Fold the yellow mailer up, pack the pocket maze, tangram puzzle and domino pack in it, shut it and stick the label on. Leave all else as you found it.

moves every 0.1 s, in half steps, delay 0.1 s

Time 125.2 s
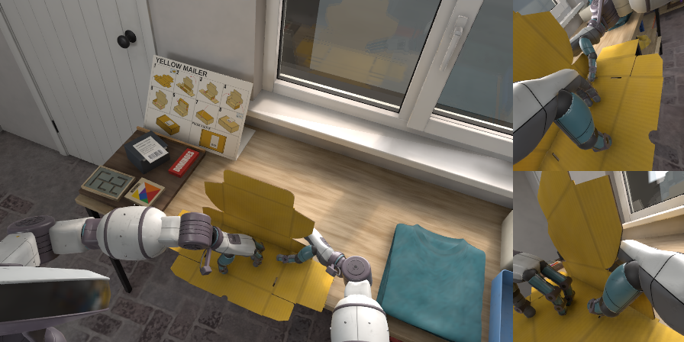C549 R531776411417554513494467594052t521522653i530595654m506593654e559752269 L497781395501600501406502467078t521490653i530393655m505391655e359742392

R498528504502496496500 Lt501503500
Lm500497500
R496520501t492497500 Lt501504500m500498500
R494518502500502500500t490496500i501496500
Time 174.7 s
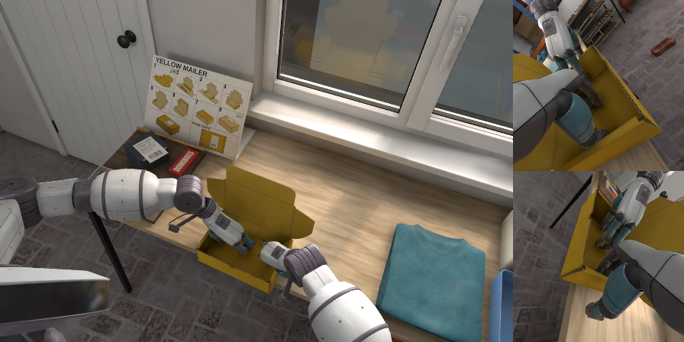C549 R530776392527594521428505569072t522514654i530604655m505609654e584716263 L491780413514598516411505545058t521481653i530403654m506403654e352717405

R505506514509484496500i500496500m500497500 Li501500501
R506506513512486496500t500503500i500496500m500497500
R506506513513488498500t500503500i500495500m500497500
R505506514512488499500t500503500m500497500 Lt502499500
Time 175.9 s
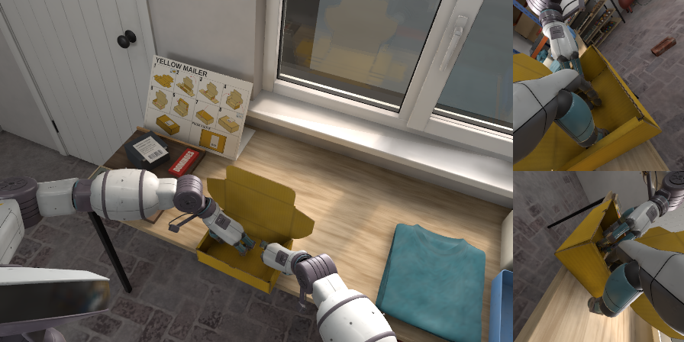C549 R532777400525582552411498546050t522525653i530594654m506598654e584716260 L491780413513598517411505545057t521481653i530403655m506403654e352717405

R507506510505498494500t500504500i500495500m500497500
Rt500505500i500494500m500497500 Lt501499499
Rt500506499i500494499m500496499
Rt500507499i500492499m500496500
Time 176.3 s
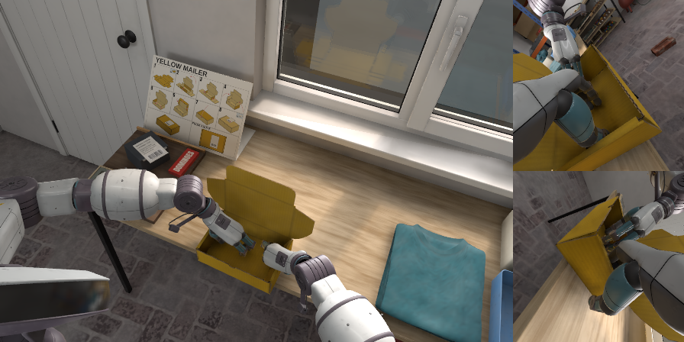C549 R534777402527579555410500544042t522530653i530591655m506595654e584717260 L491780413513598517411505545058t521481653i530403654m506403654e352717405

Rt500507499i500492499m500496500
Rt500506499i500492499m500496500
Rt500506499i499491499m500496500 Lt502498500
Rt500506498i499490498m500496499
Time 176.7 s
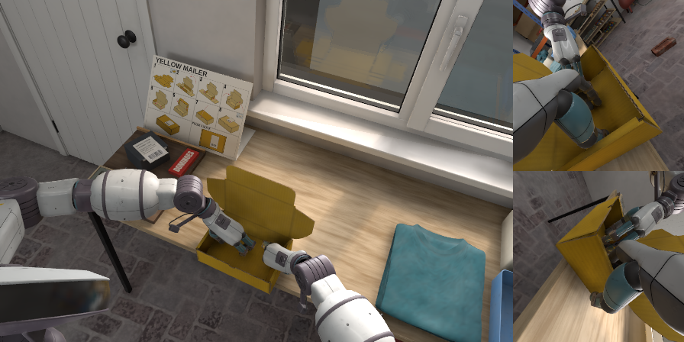C549 R533777402527579555410500544030t522538651i530587654m506590654e584717260 L491780413514598516411505545057t521481653i530403654m506403654e352717405

Rt500506499i499489498m500496499 Lt502498501
Rt500506499i500488498m500496500
Rt500506499i500487498m500497500
Rt501508498i500486497m500496500
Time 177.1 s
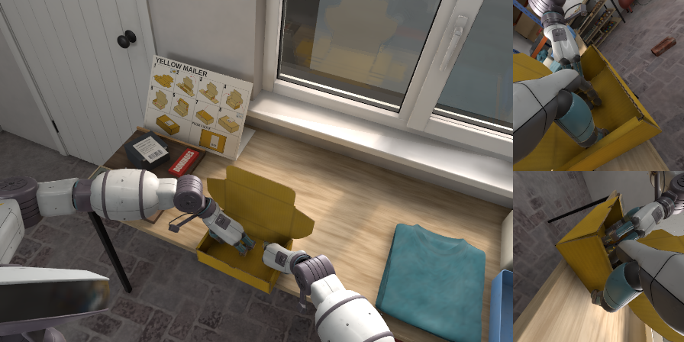C549 R533777402527579555410500544023t522542651i530586655m506585653e584717260 L491780413513598517411505545057t521480653i530403654m506403654e352717405

Rt501509497i500484496m500496499 Lt501500500
R507504500504500509500t501511497m500496499
R509502499510498522500t501512497i500483496
R512500496513498530500t501513496i499483495m500497499 Lt501501500
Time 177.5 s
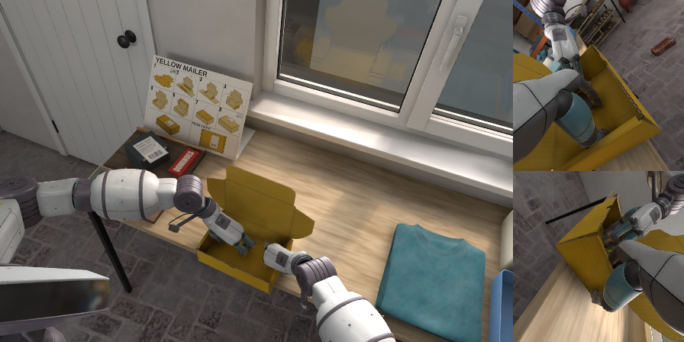C549 R533777402524579557410495544020t522543651i530585655m506582653e584717259 L491780413513598517411505545057t521480653i530403654m506403654e352717405

R512498496516500533500t502513496i499482495m500496499 Li501501501
R512498499513502525500t502514496i499481495m500495499
Rt502514495m500494498
Rt503515495i499483495m500493498
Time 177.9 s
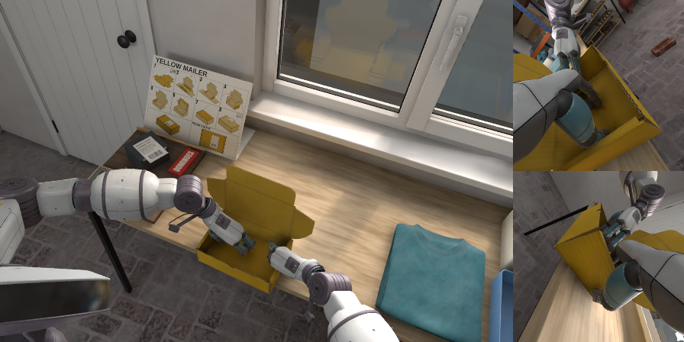C549 R534777401510576564413475543015t522546650i530580654m506582653e584717253 L491780413514598516411505545057t521481653i530404655m506403654e352717405

Rt503516495i499484495m500492498 Lt501500501
Rt503516494
Rt503518494i500485495m501493498
Rt503519493i500485495m501493498 Lt501501500
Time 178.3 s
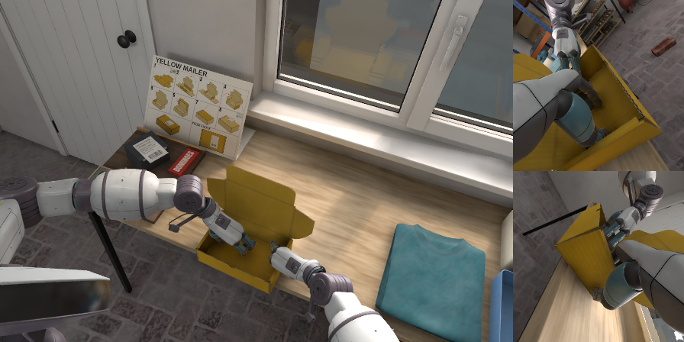C549 R535777401510576564413475543008t522548650i529575653m506578653e584717253 L491780413514598516411505545057t521480654i530404655m506403654e352717405

R498498504495500493500t503519493m500493498e506482513
R493500505490500482500t502519493i499487496m500493498e510472525 Li500500499
R492502506487500475500t501515494i500490497m500494498e507476531
R492504506486500473500t501511496i500494498m500497499 Li500499500
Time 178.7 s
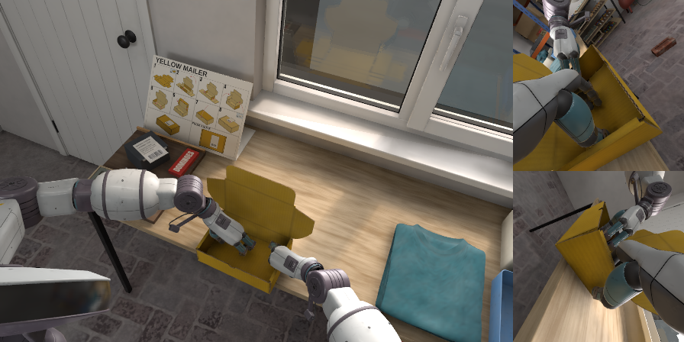C549 R535777401516577561412483544005t523548651i529572653m506575652e585714255 L491780413513598516411505545057t521481653i530404654m506403654e352717405

R492506506486500473500t500505498i500497499m500499500
R492508506486500473500t500501500i500500499m500501500
R495508506489500481500t500501500i500501500m500502501
R496506505493500490500t500501499m500503500
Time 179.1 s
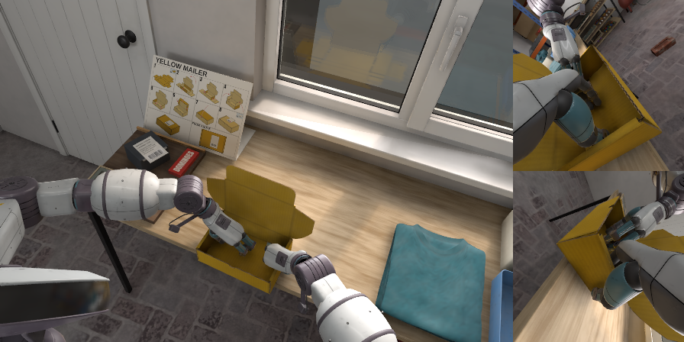C549 R534777402530578554410504544007t523546651i530572653m506575652e585714261 L491780412513598517411504545057t521481653i529404654m506403654e353717405

Rt500501499i500502500m500503500
R500506503t499496501i500505501m500502501
Rt498494502m500499502 Li501500501
Ri500504502
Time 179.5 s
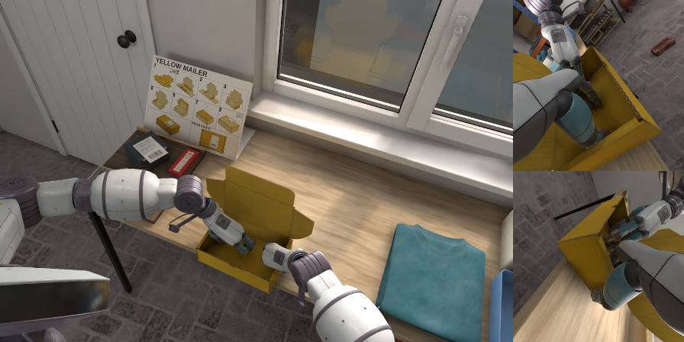C549 R534777402532579553410507544014t522543652i530576654m506578653e585714263 L491780413513598517411504545057t521481653i529403654m506403654e352717405

Rt499497501i500502501m500496501 Lt502501500
Rm500495500
Rm500495500 Li501499500
Rm500495500
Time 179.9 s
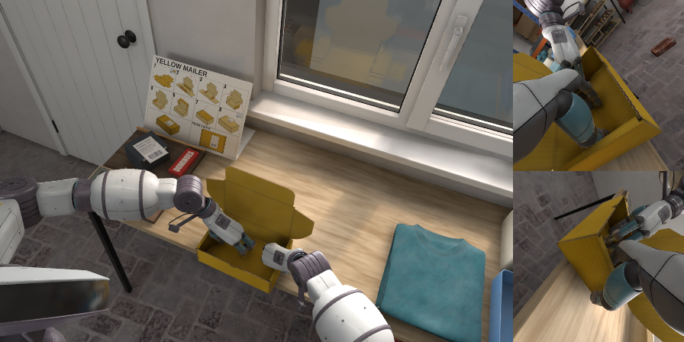C549 R534778402532579553410507544017t521539653i530579655m506573655e585714263 L491780413514598516411505545057t521481653i530404655m506403654e352717405

Rm500495500
Rt500502500i500498500m500499500
Rt501514496i500490497m500496497
Rt503525492i500483495m500493496 Lt502501501i502500501
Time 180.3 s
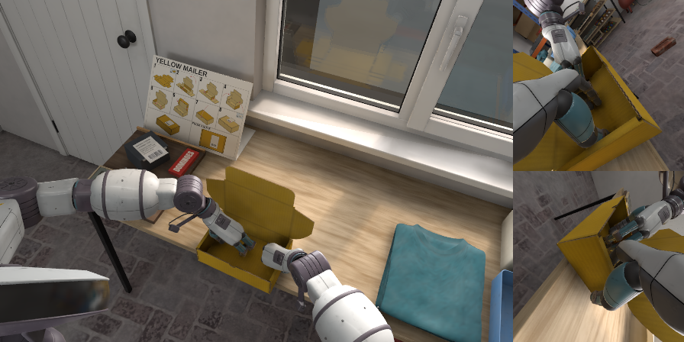C549 R533778402532579553410507544014t521540653i530578655m506570655e585714263 L491780413513598516411505545057t521480653i530403654m506403654e352717405

Rt503529489i499482493m501490495
Rt503525490m501490495
Rt503525490i499486495m501488495 Li501499500
Lt501501500
R501500502503500508500
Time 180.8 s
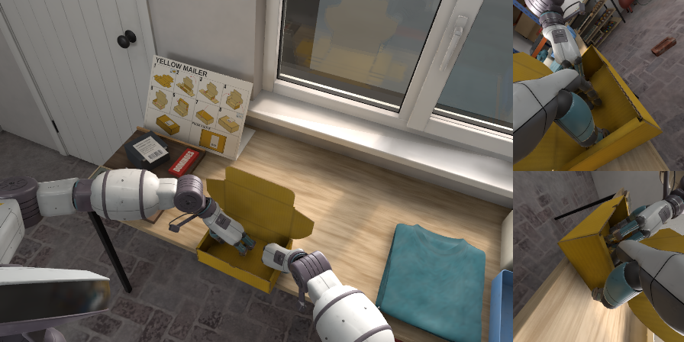C549 R534778402532579553410507544003t521546652i529570653m506570654e585714263 L491780413513598517411505545057t522481654i530403655m506403654e352717405

R504500499508500519500i500486494
R506498498513500525500
R508498497514500527500
R509496499513500530500 Li500499501
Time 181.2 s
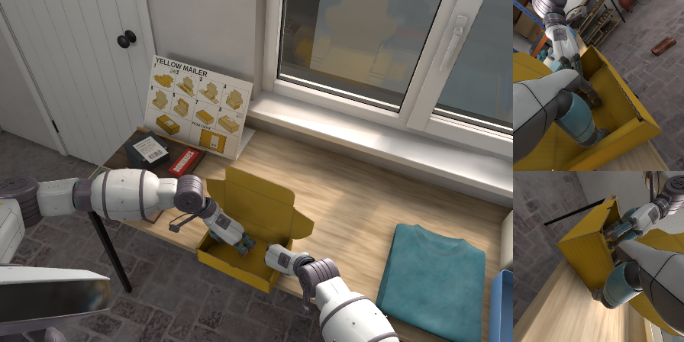C549 R534778402522579558410493544003t521546652i529570653m506570655e585713259 L491780413513598517411504545057t522481653i530403654m506403654e352717405

R509496499513502530500
R507494500510502522500m500486493
Lt501502500
R504494502m501484491
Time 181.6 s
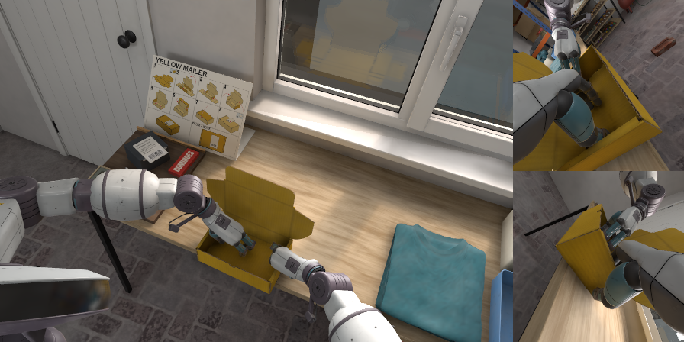C549 R534777401509577564413475543004t520547652i529570653m506572656e585715254 L491780413514598516411505545057t521480653i530403655m506403654e352717405

hold
Rt505523491i500488495m501486493
R501498502501502492500t505518493i500491496m500487494e510476508
R500500500503502481500t504515495i500493497m500488494
R498502501506502474500t504512496i500495498m500489495
